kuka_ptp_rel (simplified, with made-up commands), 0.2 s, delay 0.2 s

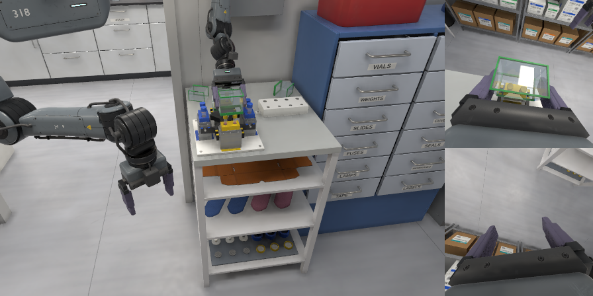R joints 20 -7 -42 81 37 -104 6, 463 14 132, 0 0 -100, 0 100 0, 94. L joints 0 103 -80 122 34 4 -119, 282 419 185, 67 -36 -65, -48 -88 0, 83. Torso joints 610. Base. Camera 1000 -174 679, -64 49 -59, 62 79 -1

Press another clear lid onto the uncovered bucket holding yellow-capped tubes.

L: PTP_REL {A1 -0.20, A2 -1.96, A3 -0.03, A4 -1.90, A5 0.03, A6 0.18, A7 -0.35}
L: GRIP(73.3)
